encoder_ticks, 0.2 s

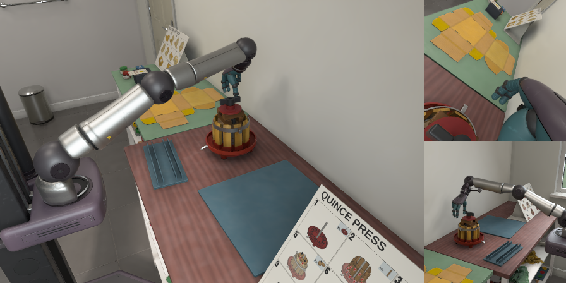R joints -8 67 18 17 20 85 -77, 717 245 224, 6 1 -100, 0 100 1, 72, tips 17 4 125, 24 91 125, 6 92 125, -10 40 66, -21 40 59. Torso joints 655. Base. Camera 210 -824 736, 30 79 -53, 92 -39 -5
1953,2809,2250,2236,2271,3014,1170,72,17,4,125,24,91,125,6,92,125,-10,40,66,-21,40,59,655,0,0,2048

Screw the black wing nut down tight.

2010,2748,2269,2362,2281,2997,1070,74,15,3,125,24,92,125,6,92,125,-10,40,66,-22,40,58,655,0,0,2048
